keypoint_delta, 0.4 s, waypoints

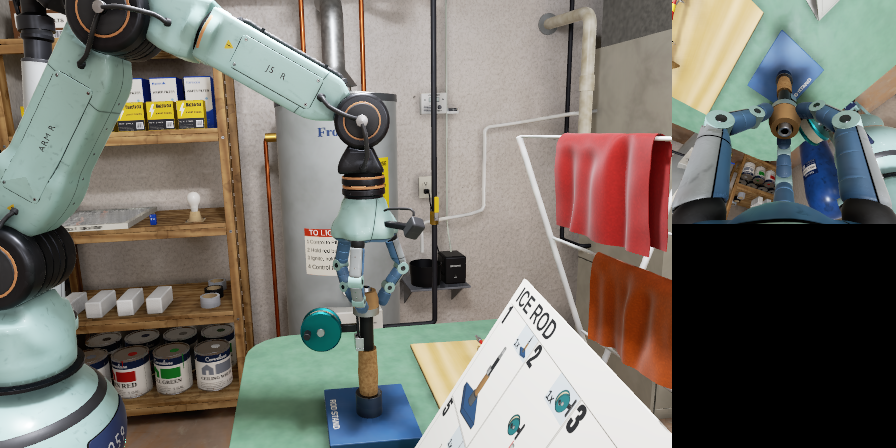R 34 240 682, 0 100 0, -98 0 -21, 31, tips 0 -22 146, 20 12 146, -21 12 146. Base. Camera 1319, -1 19 98, 100 4 0

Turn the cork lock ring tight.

R499500499507499503493499498t500495500i504502500m496502500 B500500500
